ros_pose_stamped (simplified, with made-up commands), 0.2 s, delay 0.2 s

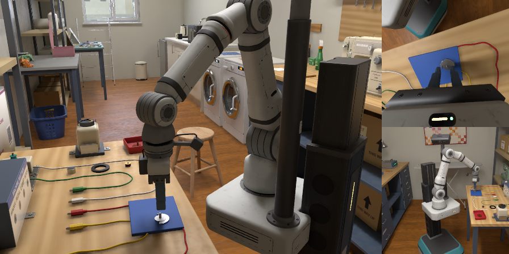R 101 438 56, 0 0 -100, -70 72 0, 23. Base. Camera -424 946 474, 62 -73 -31, -76 -64 -1
pose: {position: {x: 0.1013, y: 0.4383, z: 0.0556}, orientation: {x: 0.376, y: -0.926, z: 0.001, w: 0.003}}
gripper: {position: 0.0229}
base: {forward: 0.0000, left: 0.0000, turn_left: 0.000}

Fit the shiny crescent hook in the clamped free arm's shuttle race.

pose: {position: {x: 0.0999, y: 0.4456, z: 0.0278}, orientation: {x: 0.435, y: -0.900, z: 0.001, w: 0.003}}
gripper: {position: 0.0183}
